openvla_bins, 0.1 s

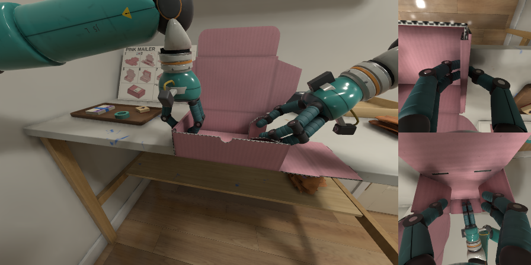R 148 -5 294, -75 48 46, -23 45 -86, 63, tips 0 -41 146, 12 40 147, -12 40 147. L -38 -2 342, 3 81 58, -97 -12 21, 3, tips 0 9 142, 12 -11 144, -12 -11 144. Base. Head 12 28. Camera 987, 0 -88 -47

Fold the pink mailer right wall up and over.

141 128 124 126 129 129 126 128 129 128 128 127 128 128 126 128 128 128 128 128 128 128 0 128 128 128 128 128 128 128 128 128 128 128 128 128 128
